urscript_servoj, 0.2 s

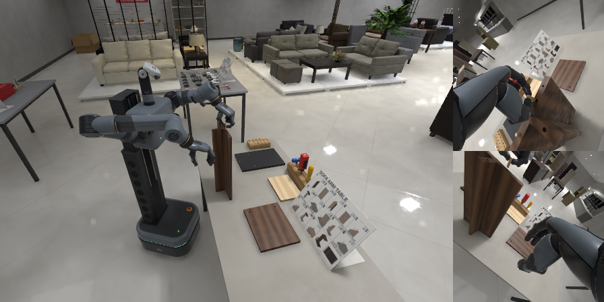R joints 27 125 -15 117 136 -51 -18, 496 -343 1157, 2 0 -100, 82 58 2, 45, tips 17 16 124, 26 78 124, 6 78 124, -15 78 121. L joints 96 35 -58 103 67 -100 80, 547 -74 1207, 0 1 -100, -100 4 0, 0, tips 17 -36 107, 25 -54 109, 6 -44 68, -13 -41 60. Torso joints 647. Base. Camera 831 -1157 1799, -21 80 -56, 97 25 -1
servoj([0.4651, 2.1832, -0.2567, 2.0393, 2.3805, -0.8890, -0.3150]) # right
rq_move(135) # right
set_thumb([0.017, 0.016, 0.124]) # right
set_index([0.026, 0.078, 0.124]) # right
set_middle([0.006, 0.078, 0.124]) # right
set_ring([-0.015, 0.078, 0.121]) # right
servoj([1.6755, 0.6163, -1.0115, 1.7984, 1.1735, -1.7536, 1.3953]) # left
rq_move(255) # left
set_thumb([0.017, -0.036, 0.107]) # left
set_index([0.025, -0.054, 0.109]) # left
set_middle([0.006, -0.044, 0.068]) # left
set_ring([-0.013, -0.041, 0.060]) # left
set_torso([0.647])
set_base([0.000, 0.000, 0.0000])

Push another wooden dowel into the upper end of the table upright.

set_thumb([0.017, 0.015, 0.124]) # right
set_index([0.027, 0.077, 0.124]) # right
servoj([1.6618, 0.6203, -1.0184, 1.8078, 1.1630, -1.7452, 1.3985]) # left
rq_move(254) # left
set_thumb([0.018, -0.038, 0.106]) # left
set_index([0.025, -0.052, 0.108]) # left
set_base([0.000, 0.000, -0.0003])
